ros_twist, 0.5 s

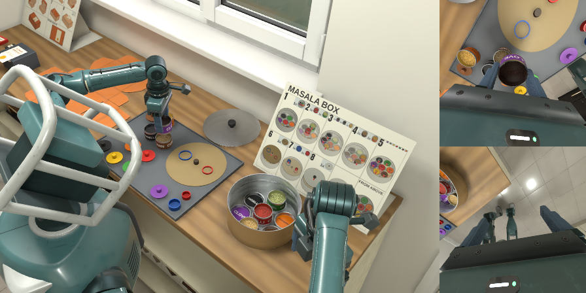R 442 -237 290, 0 0 -100, 0 -100 0, 110. L 378 484 138, 0 0 -100, -61 -79 -1, 55. Base. Camera 86 -553 1035, 31 65 -69, 90 -43 0

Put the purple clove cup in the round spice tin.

right_twist: {linear: {x: 0.000, y: 0.000, z: 0.000}, angular: {x: 0.00, y: 0.00, z: 0.00}}
right_gripper: {position: 0.110}
left_twist: {linear: {x: 0.066, y: -0.226, z: 0.006}, angular: {x: 0.00, y: 0.00, z: 0.00}}
left_gripper: {position: 0.049}
cmd_vel: {linear: {x: 0.000, y: 0.000}, angular: {z: 0.000}}
